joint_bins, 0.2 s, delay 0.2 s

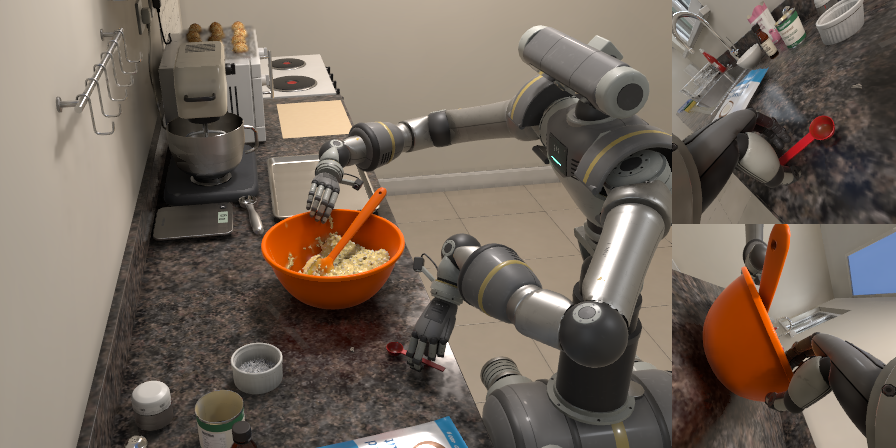R joints 65 55 -56 88 -39 48 78, 633 -162 1018, 44 56 -71, -10 81 57, 38, tips 12 14 104, 18 64 106, 3 64 106, -10 65 102, -23 66 92. L joints 73 56 -81 130 34 -107 122, 494 227 922, 7 -4 -100, -62 -79 -1, 32, tips 12 -17 105, 20 -62 105, 5 -61 105, -8 -33 56, -18 -33 50. Torso joints 237. Camera 766 1288 1769, -10 -88 -46, -99 13 -3

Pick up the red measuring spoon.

128 128 128 128 128 128 128 73 128 129 128 128 125 128 128 125 128 128 125 128 128 125 128 128 128 128 128 128 128 128 64 128 127 128 128 130 128 128 129 128 128 128 128 128 128 128 128
